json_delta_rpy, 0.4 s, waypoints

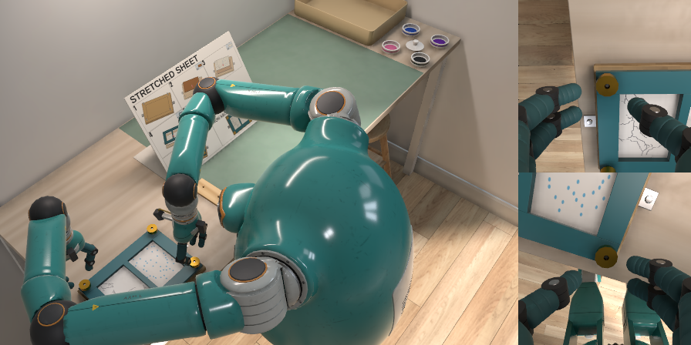R 280 36 898, 0 0 -100, 6 -100 0, 40, tips 0 -29 145, 12 27 146, -12 28 147. L 506 195 898, 1 1 -100, -38 -92 -2, 41, tips 0 29 145, 12 -29 147, -12 -28 146. Base. Camera -166 633 1990, 27 -61 -74, -93 -38 -2

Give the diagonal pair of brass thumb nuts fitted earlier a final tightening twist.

{"right": {"position": {"x": 2.0, "y": -0.7, "z": -0.1}, "rotation": {"roll": 0.0, "pitch": -0.1, "yaw": 1.2}, "thumb": {"thumb_x": 0.0, "thumb_y": 0.2, "thumb_z": 0.0}, "middle": {"middle_x": 0.0, "middle_y": 0.1, "middle_z": -0.1}}, "left": {"position": {"x": -2.0, "y": 0.7, "z": 0.0}, "rotation": {"roll": 0.0, "pitch": 0.0, "yaw": 0.2}, "thumb": {"thumb_x": 0.0, "thumb_y": -0.2, "thumb_z": 0.0}, "index": {"index_x": 0.0, "index_y": -0.2, "index_z": -0.3}, "middle": {"middle_x": 0.0, "middle_y": 0.1, "middle_z": 0.1}}, "base": {"forward": 0.1, "left": 0.0, "turn_left": 0.0}}
